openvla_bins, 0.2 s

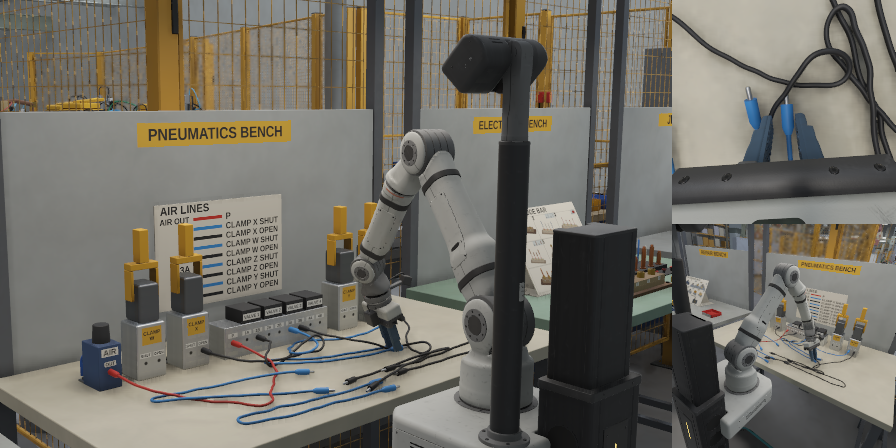R 145 304 2152, 30 90 32, 51 14 -85, 24. Base. Camera 633, 0 -99 -15

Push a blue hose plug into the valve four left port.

128 128 128 128 128 128 57 128 128 128
